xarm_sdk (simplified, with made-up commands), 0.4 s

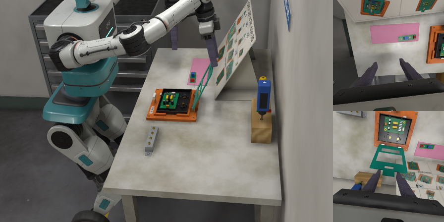R 582 -85 223, 17 1 -98, -1 100 0, 58. L 372 243 128, 0 0 -100, 9 -100 0, 82. Base. Camera 699 -1531 1000, -18 80 -57, 98 17 -7
right.set_servo_cartesian([581.7, -85.0, 222.9, 179.8, 10.0, -179.3])
right.set_gripper_position(385)
left.set_servo_cartesian([372.2, 243.3, 128.0, 179.9, 0.2, 5.4])
left.set_gripper_position(545)
base.move(0.0, 0.0, 0.0)

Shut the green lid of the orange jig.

right.set_servo_cartesian([581.7, -85.2, 222.8, 179.8, 10.1, -179.4])
right.set_gripper_position(279)
left.set_servo_cartesian([372.4, 243.5, 127.9, 179.8, 0.1, 5.5])
base.move(-0.1, 0.0, 0.0)
